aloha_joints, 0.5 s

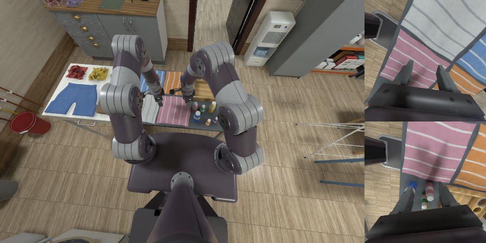R joints -30 41 20 93 -1 26 98, 415 16 997, 0 -1 -100, 92 39 -1, 60. L joints 3 41 27 96 0 15 -70, 432 209 952, 0 0 -100, 93 38 0, 60. Torso joints 861. Base. Camera -1 6 1710, 36 3 -93, 9 -100 0
[0.052, 0.722, 0.475, 1.679, -0.006, 0.261, -1.228, 0.64, -0.527, 0.718, 0.350, 1.626, -0.010, 0.453, 1.705, 0.64, 0.861, 0.000, 0.000, 0.000]

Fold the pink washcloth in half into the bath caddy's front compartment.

[0.049, 0.826, 0.498, 1.611, 0.002, 0.204, -1.480, 0.57, -0.526, 0.897, 0.378, 1.499, -0.003, 0.367, 1.945, 0.57, 0.861, 0.000, 0.000, 0.000]
